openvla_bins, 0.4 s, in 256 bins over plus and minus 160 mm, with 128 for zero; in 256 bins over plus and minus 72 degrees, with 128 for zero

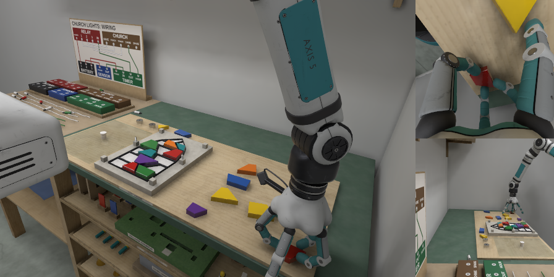R 164 225 513, -6 90 43, 94 19 -28, 34, tips 0 -26 132, 98 -32 140, 15 19 133, -15 20 133, -98 -32 140. Base. Camera 438, 5 -90 -44

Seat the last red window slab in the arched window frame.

120 98 123 128 128 128 30 128 128 128 128 128 128 128 128 128 128 128 128 128 128 128 128 128 128
